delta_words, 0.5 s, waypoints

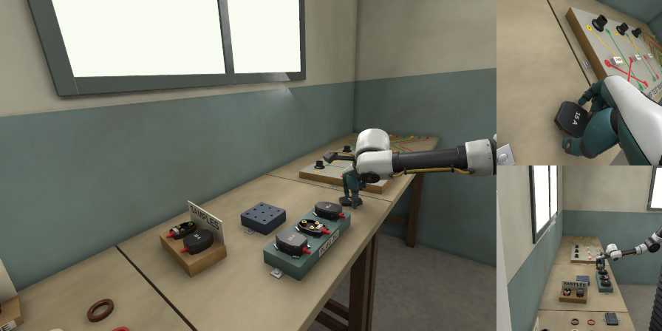R 293 357 692, 0 100 0, 9 0 100, 39, tips 15 10 124, 15 84 125, 6 43 74, -10 40 66, -21 39 60. Base. Camera 375, -3 30 95, 100 9 0

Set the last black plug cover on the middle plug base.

R right 1 down 1 close 26t501519498i502480498m500500498r500501498l500500498 B500500500
